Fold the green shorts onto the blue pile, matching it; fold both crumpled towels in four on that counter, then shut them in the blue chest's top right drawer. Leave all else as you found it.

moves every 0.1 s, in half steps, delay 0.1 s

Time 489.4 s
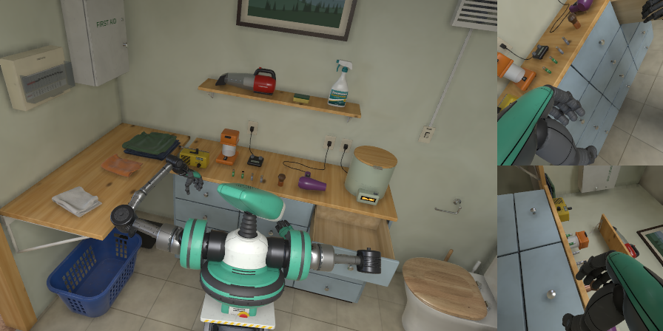C532 R581803585507552585432440542054t515513625i521581626m504581625r487582622l472584610e653750488 L460753588499600497431497428048t515485625i521422625m504422625r487421621l472419609e401738511

R507466537479514509500 L525500500498488502500
R505464532479514509500 L525498500498488500500
R504466526479516509500t500499500i500501500 L524498499500488500500t500501500r500499500l500499500
R503466520479516509500 L524500499500488500500
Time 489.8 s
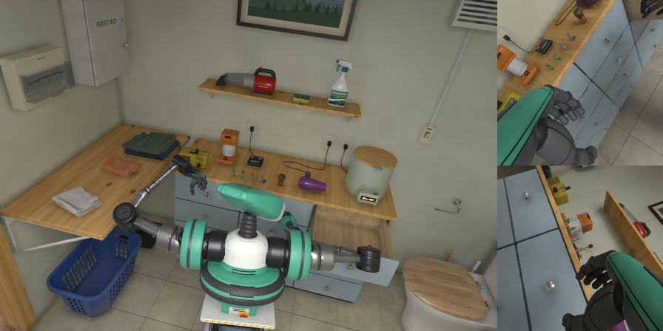C532 R582796593511565575441444558054t515513625i521581626m504581625r487582622l472584610e653749491 L465753588498600495438495422049t515485625i521421625m504421625r487421621l472419609e402737514

R501464512479514509500 L524500499498488500500i500499500
R501462506479514509500 L526498498498488502500
R501464504477516509500 L527498500500488502500t500501500m500499500l500499500
R502464502478516511500 L525498500500488500500
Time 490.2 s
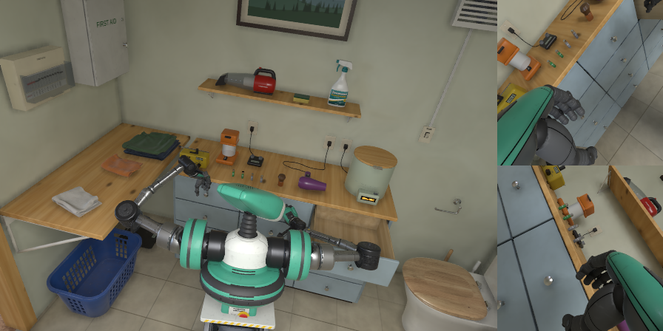C532 R583788595515578560453452574055t515512625i521582626m504581625r487582622l472584610e652747494 L472753588498600495447494416050t515486625i521421625m504421625r487420621l472418609e403736517

R502462502478516511500e500480516 L524500499498488500500r500499500
R504462501477516509500 L524500499498490500500e507488515
R506460501477516509500 L525498500498490500500t500501500i500499500m500499500
R506460499477516509500 L525498500498488500500
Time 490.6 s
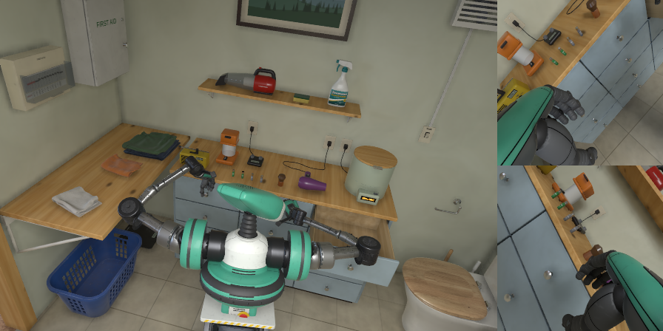C532 R584781595515587547465461585055t515512625i521582626m504581625r487582622l472584610e652743498 L476753588498600493453493412051t515486625i521421625m504420625r487420621l472418609e405734521

R508458500477516509500 L524498499500488502500r500499500l500499500
R508458500477514509500 L524498499500488502500
R510458500477514509500 L524500499498488500500i500499500
R510458500477516509500 L524500499498488500500
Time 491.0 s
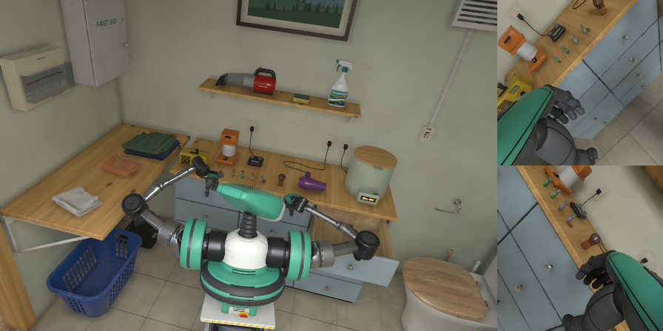C532 R586772594513595527479476595055t515512625i521582626m504581625r487582622l472584610e650740503 L482753588498600492463492408053t515487625i521420625m504419625r487419621l472417609e408733526

R512456497477516509500 L525500500500488500500t500501500m500499500
R512456497476516510500 L525500500498488500500
R512454497477516509500 L524498499498488502500r500499500l500499500
R514454497477516509500 L524498499500488502500
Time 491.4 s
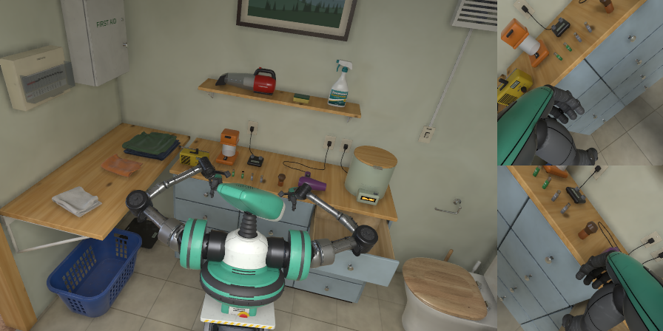C532 R588762593508599509492492599055t515512625i521582626m504581625r487582622l472584610e648736508 L488753588498600491472491405054t515487625i521419625m504419625r487419621l472416609e412731530

R513454495477516509500 L524498499500488500500t500501500i500499500
R513452495477514509500 L525498500498488500500
R513456495479514509500 L522498499498488500500
R510472498487510505500 L514500499
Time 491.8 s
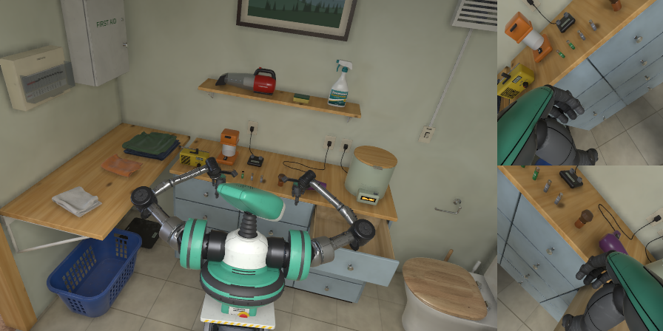C532 R591753591501600493502507600055t515512625i521582626m504581625r487582622l472584610e646732513 L493752588498599490479490403055t515488625i521418625m504419625r487418621l472415609e416730535

Re498492502
R500498498500500500500 L500500500
hold
R500500500
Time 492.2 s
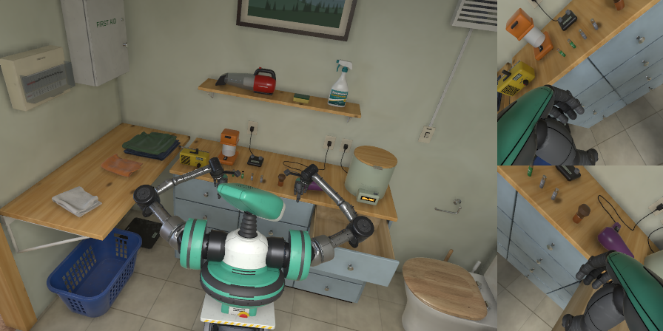C532 R591751591499599489505511599055t515512625i521582626m504581625r487582622l472584610e645731513 L494752588498599490481490402055t515488625i521418625m504419625r487418621l472415609e416729535

hold
hold
L498498498
hold
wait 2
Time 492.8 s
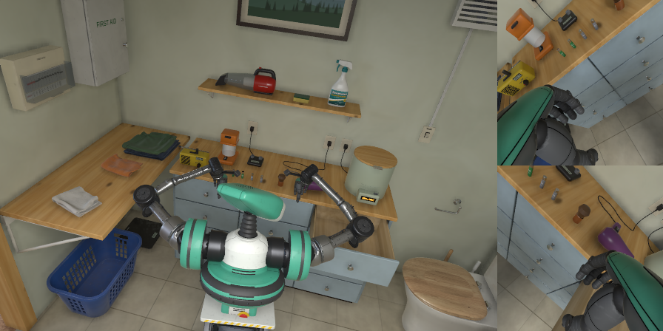C532 R591751591500599489505511599055t515512625i521582626m504581625r487582622l472584610e645731513 L494752588498599490481490402055t515488625i521418625m504419625r487418621l472415609e416730535

B500500501
B502500503
B505500506
B508500509
L500502502 B510501512
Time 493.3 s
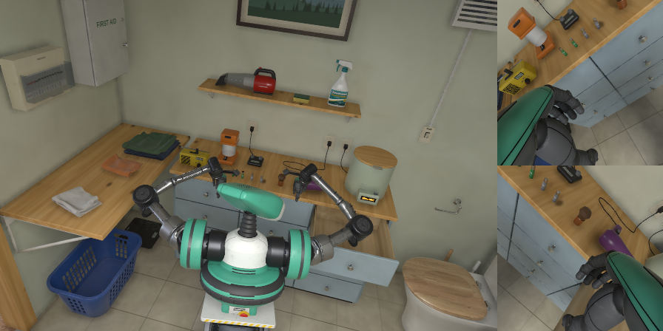C532 R589751595500599490503510599055t515512625i521582626m504581625r487582622l472584610e645731517 L491752590498599490483490402055t515488625i521418625m504419625r487418621l472415609e415729535

B512501516
B514500519
B517500521
B520501524
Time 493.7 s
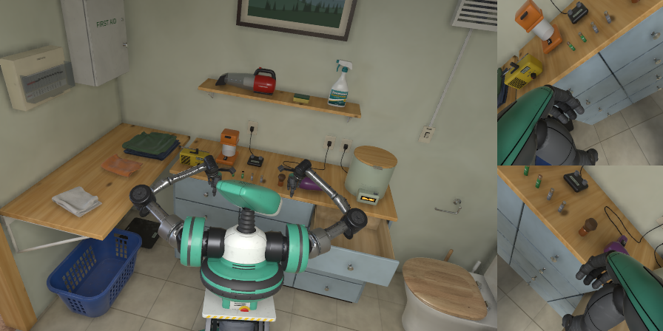C532 R581751605500599490497510599055t515512625i521582626m504581625r487582622l472584610e641731530 L484752594499599490489490401055t515488625i521418625m504419625r487418621l472415609e411730535

B522501527
B524501530
B526501533
B528501535
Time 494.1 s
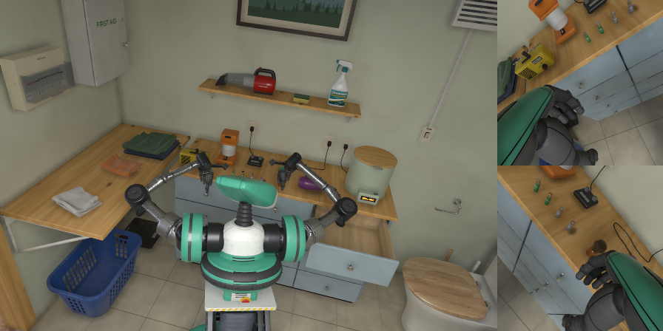C532 R567751621501599490487510599055t515512625i521582626m504581625r487582622l472584610e635731551 L471752601500599490499490401055t515488625i521418625m504419625r487418621l472415609e405730535

B529501537
B531501539
B533502541
B535502543
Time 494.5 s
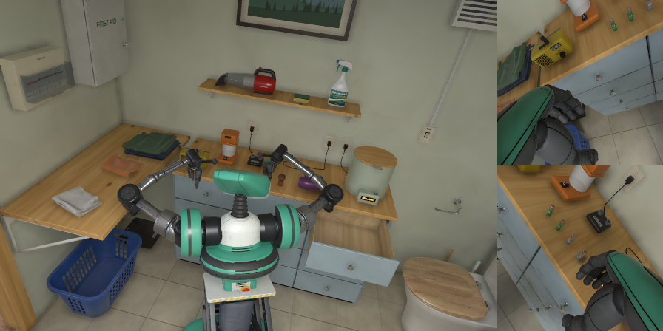C532 R547751639503599490475510596055t515512625i521582626m504581625r487582622l472584610e623731577 L455752607501599490511490401055t515488625i521418625m504419625r487418621l472415609e397730534

B536502545
B537502547
B538502548
B539502549
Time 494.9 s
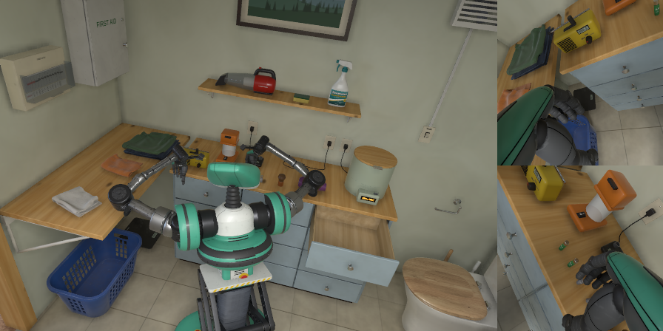C532 R521751657504599490462511592055t515512625i521582626m504581625r487582622l472584610e605731606 L434752612503599490525490404055t515488625i521418625m504419625r487418621l472415609e388730532

B539502549
B540502550
B541502551
B541502552
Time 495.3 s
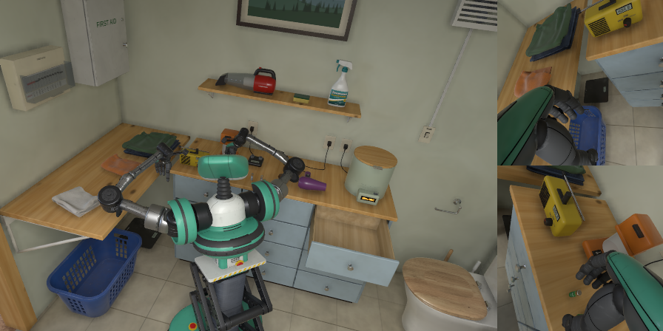C532 R490751672506599491448511585055t515512625i521582626m504581625r487582622l472584610e582731635 L411752614504599491540490409055t515488625i521418625m504419625r487418621l472415609e378730528

B541503552
B541503552
B541502551
B541502551
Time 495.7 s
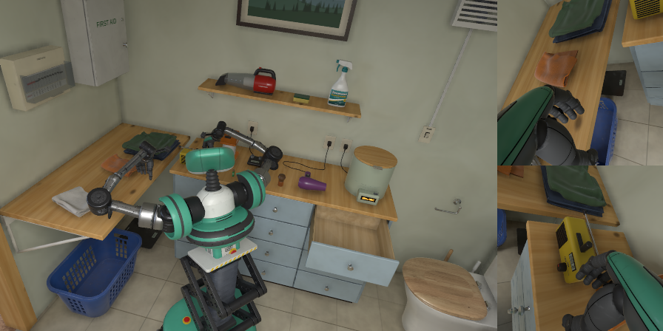C532 R461751681507599492437511577055t515512625i521582626m504581625r487582622l472584610e553731660 L391752613506599491552490415055t515488625i521418625m504419625r487418621l472415609e369730522

B540502550
B539502549
B539502548
B538502547
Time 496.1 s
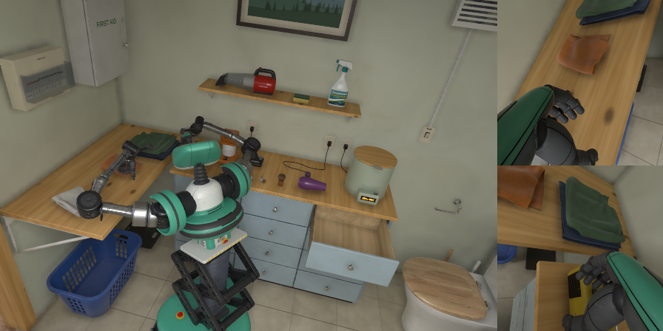C532 R424751687508599493425511565055t515512625i521582626m504581625r487582622l472584610e522731680 L366752608507599492565490425055t515488625i521418625m504419625r487418621l472415609e361730515

B536502546
B535502545
B534502543
B532502540
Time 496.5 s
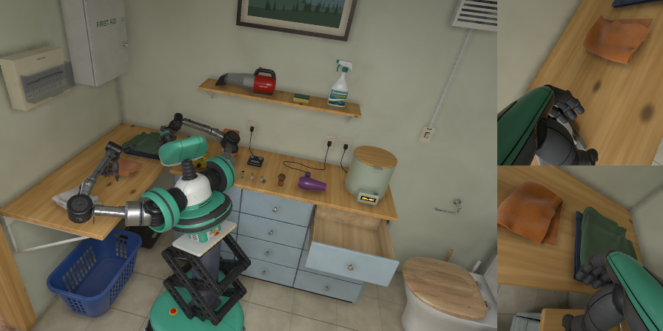C532 R394751687509599494417511554055t515512625i521582626m504581625r487582622l472584610e492731693 L348752601508599493575490435055t515488625i521418625m504419625r487418621l472415609e355730508

B531501538
B529501536
B527501534
B525501532
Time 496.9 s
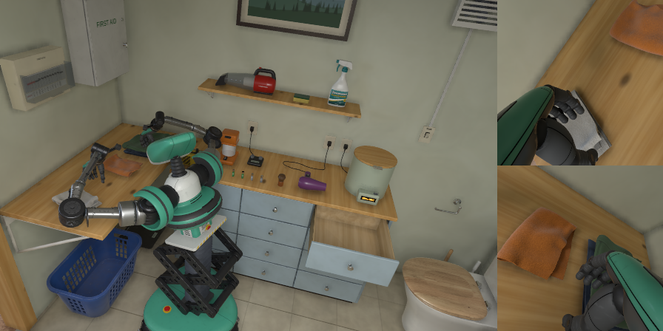C532 R371751684510599495411511545055t515512625i521582626m504581625r487582622l472584610e467731701 L334752593509599494582490443055t515488625i521418625m504419625r487418621l472415609e351730502

B523501529
B521501526
B519500523
B516500520
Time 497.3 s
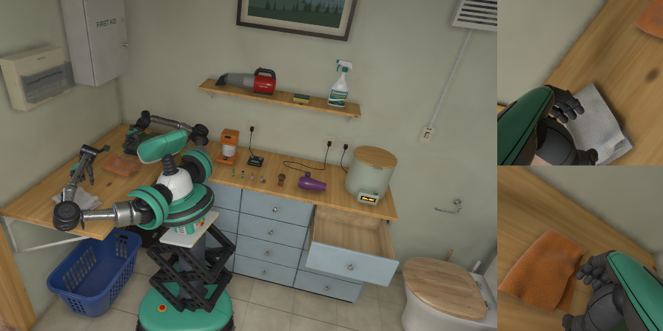C532 R356751680510599496408511539055t515512625i521582626m504581625r487582622l472584610e447731705 L325752588509599495585490449055t515488625i521418625m504419625r487418621l472415609e348730497

B514501517
B511501515
B509500512
B507500508
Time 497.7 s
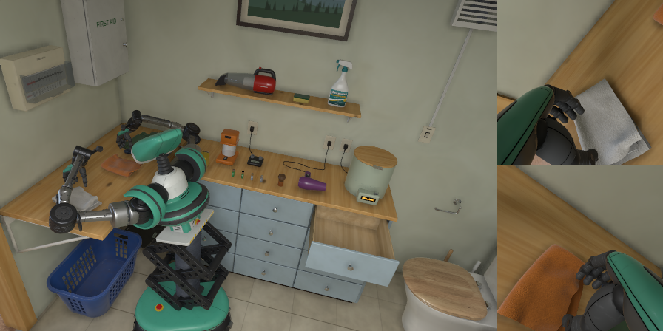C532 R346751677510599496407511534055t515512625i521582626m504581625r487582622l472584610e436731706 L320752583509599495588490453055t515488625i521418625m504419625r487418621l472415609e347730494

B504500504
hold
hold
hold
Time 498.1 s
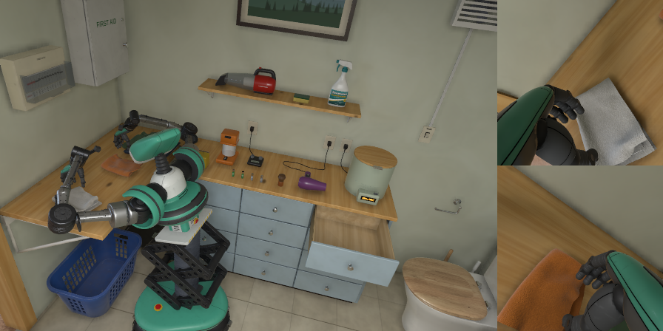C532 R344751677510599496406511534055t515512625i521582626m504581625r487582622l472584610e434731706 L319752583509599495588490454055t515488625i521418625m504419625r487418621l472415609e347730493

hold
R496502501 L496502501
R483512508500500498500 L483510508500500498500
R470522513499498496500 L471520515497502497500
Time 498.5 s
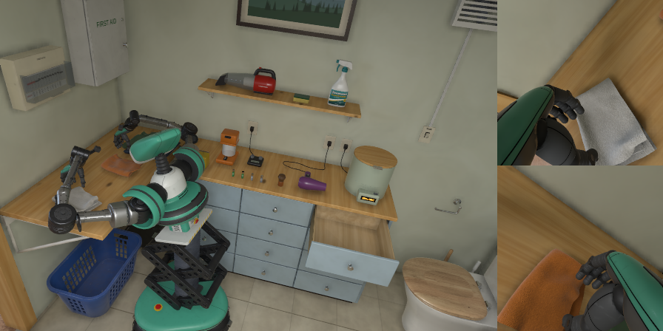C532 R343752678510599496406511534055t515512625i521582626m504581625r487582622l472584610e433731706 L317753584510599495588489454055t515488625i521418625m504419625r487418621l472415609e346730494

R460528515499498494500 L463526519497502495500
R458528516499498494500 L462526521497502495500
R460526515499498494500 L461526519497500495500
R462526515497498497500 L463524519497500497500
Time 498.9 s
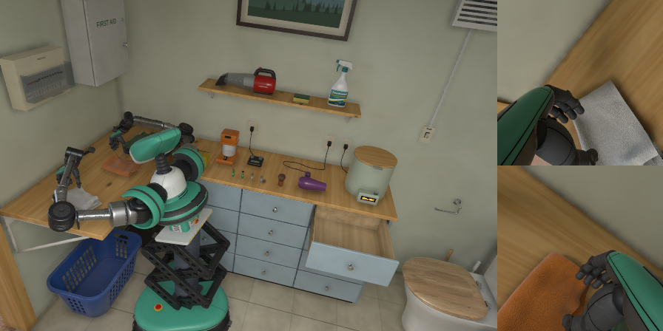C532 R334758681515599495407516532055t515512625i521582626m504581625r487582622l472584610e426733705 L309759588514599492587484453055t515488625i521418625m504419625r487418621l472415609e343732500

R462526515497498497500 L463526519499502496500
R461526517499498494500 L463526519499502496500
R460526515 L463524519497502497500
R462528515499500496500 L463526519497502497500e489500531
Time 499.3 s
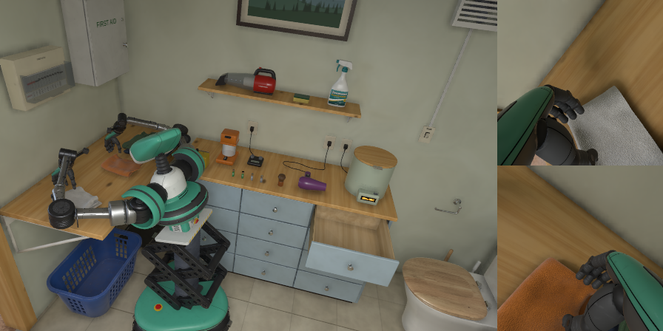C532 R325765685520598494407521530055t515512625i521582626m504581625r487582622l472584610e419734702 L300766592518598490585479452055t515488625i521418625m504419625r487418621l472415609e340734506

R463528517499498494500 L463526519497500497500
R461528517499498494500e465498483 L463524519499500496500
R460526515499498496500 L463526519499502494500
R464522514499498496500 L465522518497502497500
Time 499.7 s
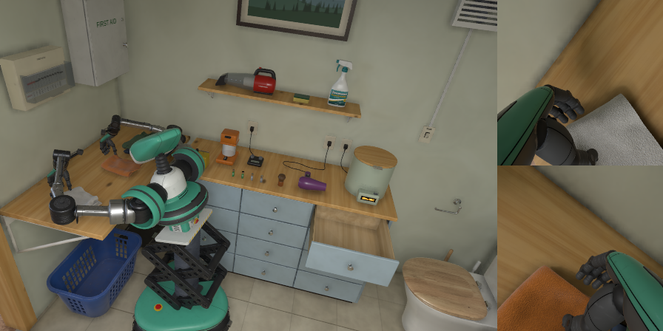C532 R317771688524597493408525529055t515512625i521582626m504581625r487582622l472584610e411734699 L293771596522597488584475452055t515488625i521418625m504419625r487418621l472415609e338735514

R479514507 L480514511498500498500
R494504501 L495504503
R502498500
hold
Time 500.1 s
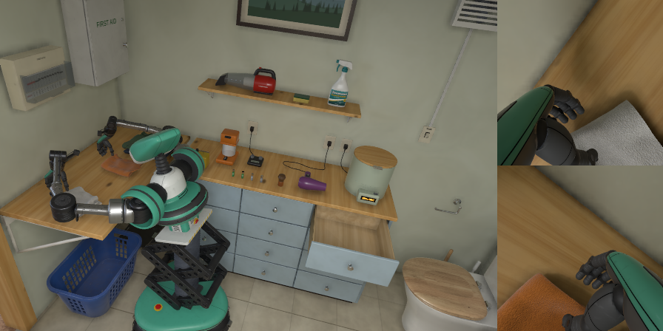C532 R315773689525596493408526528055t515512625i521582626m504581625r487582622l472584610e408735697 L290773597523596487584474452055t515488625i521418625m504419625r487418621l472415609e337735517

hold
hold
R506510499500502500500 L502510500
R514520497500504500500 L504520501500502500500
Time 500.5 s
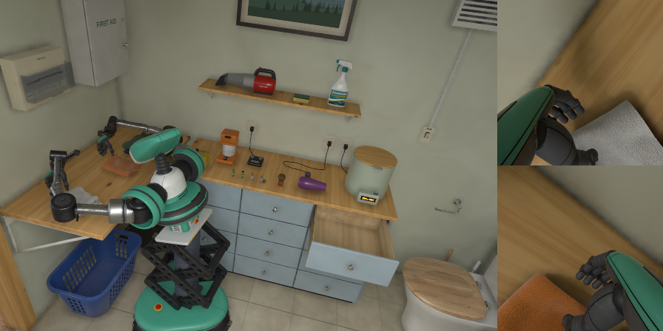C532 R316774689525597492408526529055t515512625i521582626m504581625r487582622l472584610e409735698 L290774597523597487584474452055t515488625i521418625m504419625r487418621l472415609e337736516

R516524496500506500500 L504524501
R514522497 L502522502
R510520498500504500500 L502522502500502500500
R506518499500504500500 L502520500
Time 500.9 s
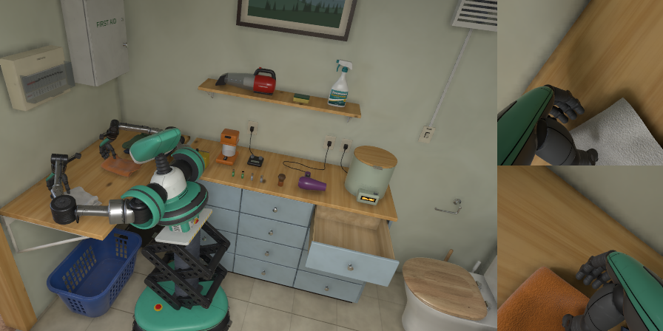C532 R318779688525597492409526532055t515512625i521582626m504581625r487582622l472584610e412737699 L291779598522597486583474451055t515488625i521418625m504419625r487418621l472415609e337738516

R504518501500504500500 L502516498
R504516499 L502514500
R504514499 L502514500
R502512500 L502514500
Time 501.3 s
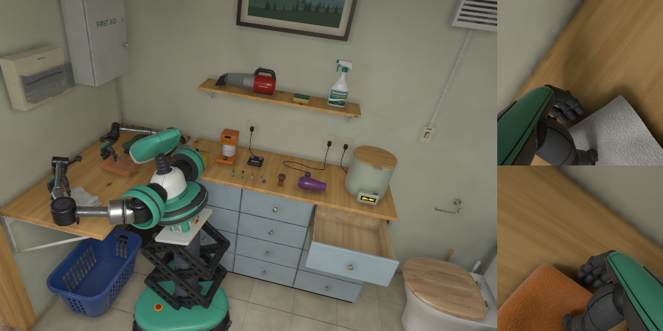C532 R319782688525597491409526533055t515512625i521582626m504581625r487582622l472584610e413739700 L291782597522597486583474450055t515488625i521418625m504419625r487418621l472415609e337740515

R502510500 L502512500
R502510500 L502508500
L500504500
hold
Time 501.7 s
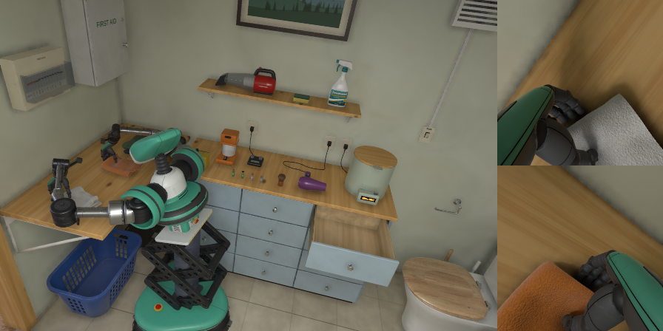C532 R319784688524597491409526533055t515512625i521582625m504581625r487582622l472584610e413740700 L291784597522597487583474450055t515488625i521419625m504419625r487418621l472415609e337741515

hold
Rt500503500i500498500m500498500r500498500l500498500 L502504500t500498500i500502500m500502500r500502500l500502500
Rt500506500i500497500r500494500l500494500 Lt500494499i500503500m500501500r500506500l500506500e502494498
R502504500t501516498i499492499m500496499l500494500 L504504499t501484498i500508500m500504500l500506500
R504504499t502526494i499486498m500493498r500495500l500495500 Lt502474495i499514499m500507499r500505500l500505500
Rt502528492i499484497m500490498r500495500l500495500 Lt502473493i499516497m500509498r500504500l500504500
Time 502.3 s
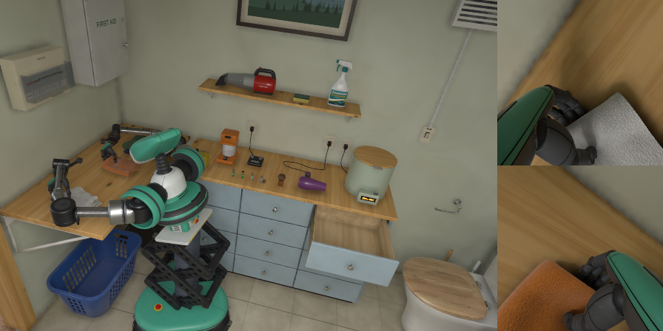C532 R319785688525597491409526533034t516526623i521573624m504577624r487576622l472578610e413740700 L292784597522597486583474450034t516474623i521427625m504423625r487424621l472422609e337740515

Rt499490501i500504501m500501501r500502500l500502500 Lt499511502i500496501m500500501r500498500l500498500
Rt498480504i501508502m500502502r500501500l500501500 Lt498520504i501492502m500499501r500499500l500499500
Rt498477504i501509502 L502500500t498523504i501491502
R502500498t499486501i501503500 Lt499514501i500496500r500501500
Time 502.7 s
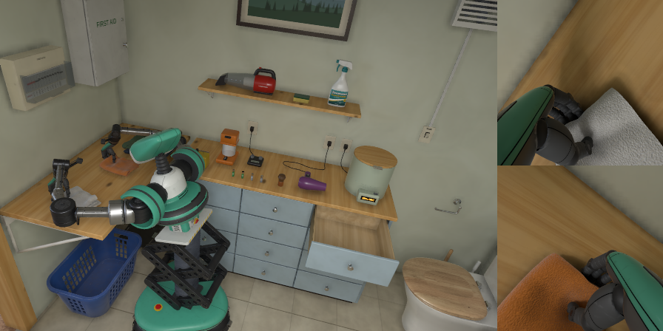C532 R319784688524597491409526533043t515517624i521574625m504576625r487576622l473578610e413740700 L292784597522597486583474450043t515483625i521426626m504425625r487424621l472422609e337740515

Rt500492501i500502500 Li500497500
Rt500497501
Rt500502500i500498500m500498499r500497500l500499500 L500502498t501498500i500501500m500502500r500502500l500502500
Rt501507499i500498500l500498500 Lt501494499
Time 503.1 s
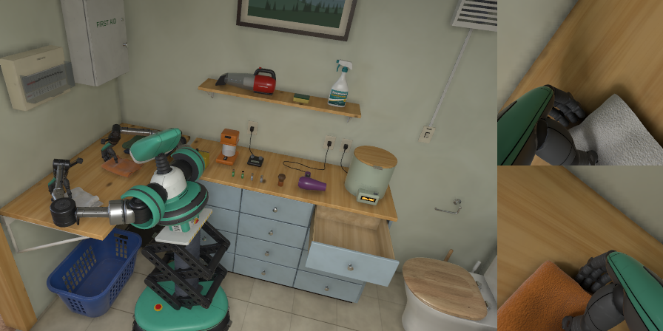C532 R319784688524597491409526533048t514511625i521575625m504574625r487574622l472577610e413740700 L292784597522597486583474450048t515489625i521426625m504426625r487425621l472423609e337740514

R502502500t501510499m500498500 L502502498i500502500r500502500l500502500
Rt501507499i500496500m500497500r500495500l500494500 Lt500494500
Rt501518497i500489498m500493499r500493500l500493500 Lt500494500
Rt502528493i499483496m500490498r500493500l500493500 L500502500t500499500i500499500l500501500
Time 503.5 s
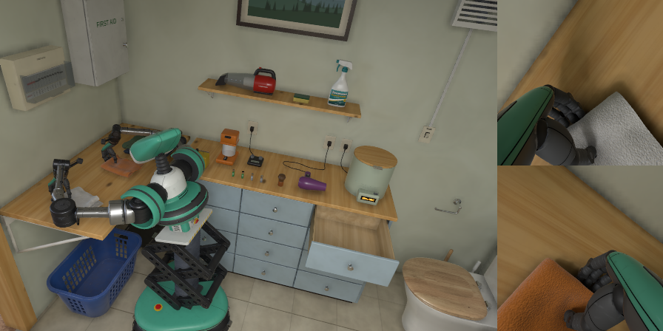C532 R320785688525597491409526533027t516525623i521566624m504569624r487568622l472570610e414740701 L292784597522597486583474450040t515482624i521427625m504427625r487427621l472424609e337740514

Rt502522494i499487497m500491498r500494500l500494500 Lt501489498i500506499m500504499r500506500l500506500
Rt501508498i500494499m500494499r500494500l500494500 Lt502480496i500511498m500507499l500507500
R500500500t500500501i500498501m500497501r500495500l500494500 Lt502472493i500515497m500508498r500505500
Rt500497502i500501501m500501501r500499500l500499500 L500500500t502477493i500512497m500508498r500505500l500504500
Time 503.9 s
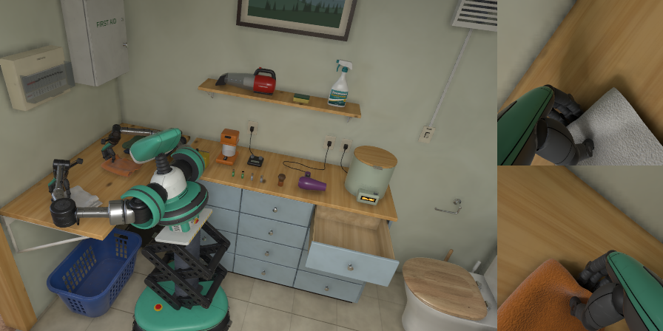C532 R320785688524597491409526533010t516536621i521560623m504562624r487562622l472564610e414740701 L292785597522596486583474450018t516467622i521437624m504433624r487432621l472431609e337740514

R502502500t499492502i500506501m500505501r500506500l500506500 Lt501489497i500507499m500505499r500506500l500505500
R502502500t499488502i501510501m500508501r500509500l501508500 Lt500497500i500504500m500503501r500506500l500505500
Rt499489502m500507501r500508500l500508500 Lt499500501i500503500l500504500
Rt499490502 L502502500t499501501r500504500l500504500
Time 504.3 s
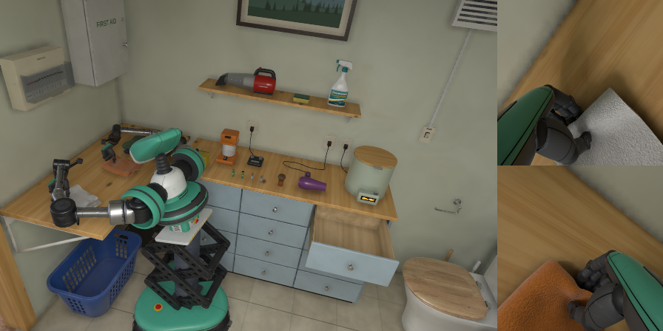C532 R320785688525597491409526533028t515526623i521569625m504569625r487570622l473571610e414740701 L292784597522597486583474450014t517466622i521437624m504436625r487438622l472436609e337740514

Rt499497501i500499500m500499500r500499500l500500499 Lt499501501i500502500m500502500
Rt500505500r500494500l500495500 Lt499502501i499500500m500501500r501500500l500499500
R502500500t500502500i500500501r500498500l500499500 Lt499505501i500497500m500497500r500494500l500494500
Rt500505499i500499500r500497500l500497500 Lt499506501i500495500m500495500r500491500l500492500
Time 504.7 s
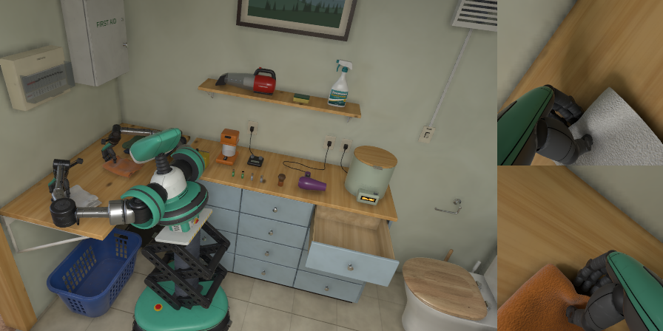C532 R320785688525597491409526533028t515525624i521569625m504568625r487567622l473570609e414740701 L292785597522597486583474450020t516470624i521435625m504435625r488436622l472435609e337740514

Rt501511497i499495499m500497499r500497500l500497500 Lt499506501i500495501l500493500
Rt500500501i500499500m500500501r500502500l500501500 L502502500t499505501
Rt500499501i500499500m500498500r500501500l500501500 Lt499501500i500501500m500502500r500501500l500501500
Rt500501500i500499500m500499500r500497500l500497500 L502502498t500495500m500501500r500506500l500505500
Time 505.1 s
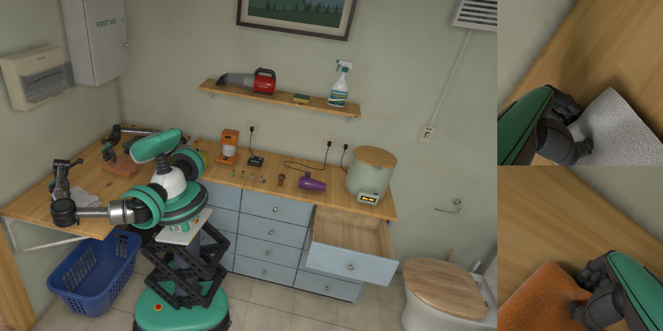C532 R320785688525597491409526533023t515529624i521567625m504567625r487567622l473569609e414740701 L292785597522597486583474450026t515473624i521433625m504433625r488432622l472431609e337740514

R502502498t501513496i500492498m500495498r500494500l500494500 Lt501490498i500505499m500502500
Rt500499500i500500501m500500501r500500499l500501500 Lt501485496i500506498m500503499
Rt500502500i500501500m500499500r501498499l500498500 Lr500502500l500502500
Rt501507499i500498500m500498500 Lt500493498i500502499
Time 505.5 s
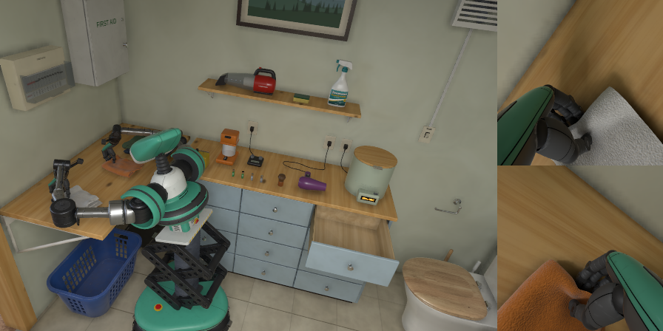C532 R320785688524597491409526533018t515532623i521565625m504565625r487564621l473566609e414740701 L293785597522596486583474450014t516465622i521437624m504435624r487437622l472435609e337740514

Rt502515496i500492498m500495499r500497500l500496500 L500502500t501489497i500505499m500502499
Rt502518494i500490497m500495498r500498500 Lt502482494i499509498m500504499
R502502500t502523491i499488496m501493498r500497500l500497500 L500502500t502478491i499512497m500506498r500501500l500501500
Rt502519492 L500504500t503477490i499512496m500506498r500502500l500502500
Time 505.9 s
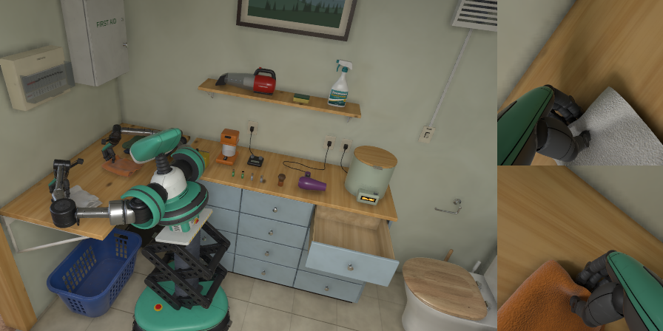C532 R321785688524597491409526533006t516539622i521560624m504561624r488560621l472562609e414740701 L293785596522597486583474450009t516461622i520438624m504437624r487438622l472436609e337740514

Rt502521491i499488496m500494498r500498500 Li500513496m501506498r500503500
R500504500t503522490i500487496m500493498r500498500l500498500 L500504500t503478490m501506498l500502500
R502504500r500498500 Lt503478490m500507498
Rt503523489i500486495m500492497r500498500l500498500 L502504500t503477490i499514496m500507498r500502499l500502500
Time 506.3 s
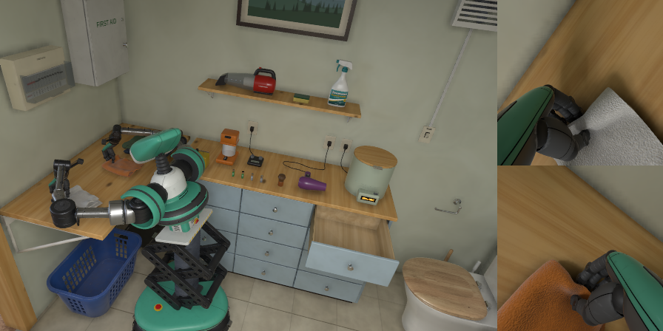C532 R321785687524597491409526533005t516540622i521560624m504560625r488558621l472559609e415740701 L293785596522597486583474450008t516461622i521439624m504438624r487440622l472439609e337740513

Rr500498500l500498500
Ri499485495m500492497r500498500 Lt503477489i499515495m501507498r500502500
Lt503476489m500508498r500503500l500501500
R502504500t502524489m501492497 Lm500508497
Rm501492497r500498500l500499500 L502506500l500501500
Ri498485494 Lt503475489i500516495m501508497l500501500
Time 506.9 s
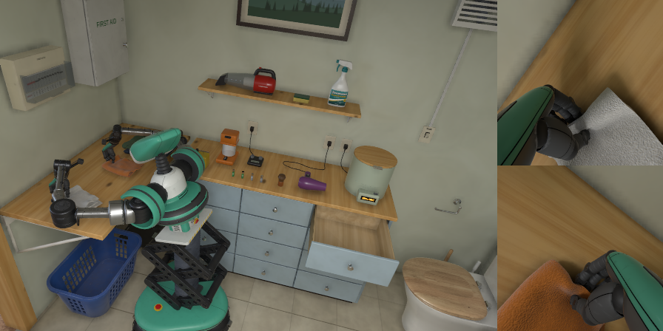C532 R321785688524597491409526533004t516540622i522560625m504559625r488555622l472557609e415740701 L293785596522597486583474450007t515460622i520438625m504439625r487442622l472441609e337740513

Rm500491497l500499500 Li500516494
Rt503525488i499484494
Lt503475488i500517494m500509497r500502499l500501500
R502504502t503525488r500499500l500499500 L502504500
R504496499 L503496497
R506486499 L505488497r500502500
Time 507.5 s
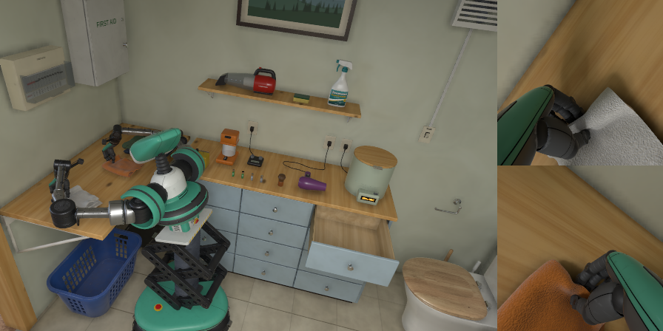C532 R321784687524597491409526533004t516540623i521560625m503559625r487555622l472556609e415740701 L293784596522597486583474450007t516460623i522439625m504439625r487443622l472442609e337740513

R508480498m501491496r500499500 L507480496
R507476496 L509476496l500501500
R509476496500500502500i499484494 L509474494502500502500t503474488
R511476495 L509476494
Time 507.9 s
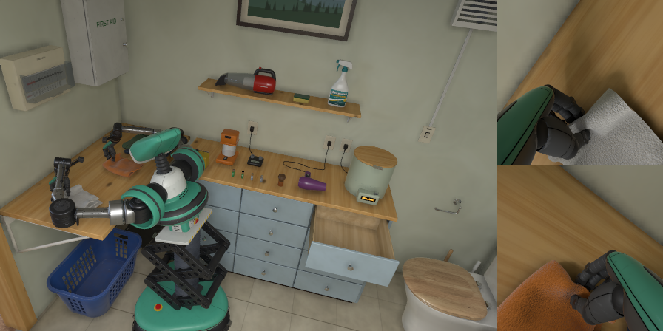C532 R323780687524597491409525533004t516540623i521559625m504559625r487554622l472556609e416738702 L295780595522597487583475450006t516460623i522439625m503439625r487443622l472443609e338739511

R513474495500500502500 L511476493500500502500i498517494r501502500
R513474495501500504500 L513476493501500504500m501510496
R515476494501500504500 L514476491503500503500
R517476494e515486505 L516474490t503474487i499518493
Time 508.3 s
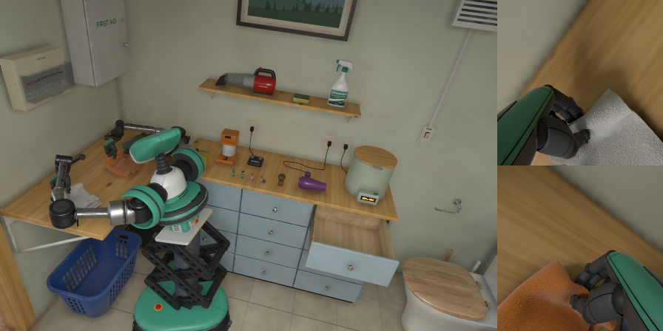C532 R326774686521597492409523534004t516540623i521559625m504559625r487554622l472556609e419737703 L298775594520597488583477450006t516460623i520438626m504439625r488444622l472443609e339737509

R519476494500498502500 L516474490500500502500
R517476494 L517478492501500504500
R511484495500500502500 L511486495
hold
